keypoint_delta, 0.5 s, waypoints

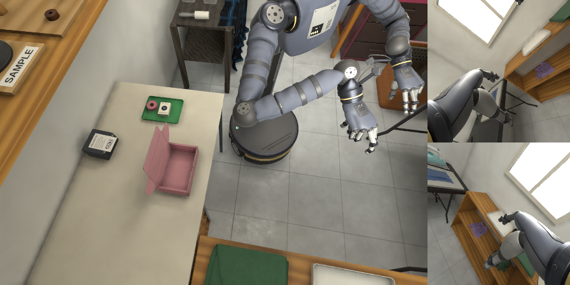R 443 691 342, 13 97 -23, 37 -26 -89, 96, tips 15 -12 123, 23 106 124, 6 106 125, -10 40 66, -21 39 60. L 702 776 525, 25 87 -44, 2 44 90, 96, tips 15 12 123, 24 -105 124, 6 -106 125, -9 -40 67, -21 -39 60. Base. Camera 1031, -4 90 43, 100 4 0

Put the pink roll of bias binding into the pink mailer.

R498500499501500500501500499t500500500i499500500r500500500l500500501 L498500498501500501501500501t500500500i499500500m500500500r500500500l500500500 B656476322
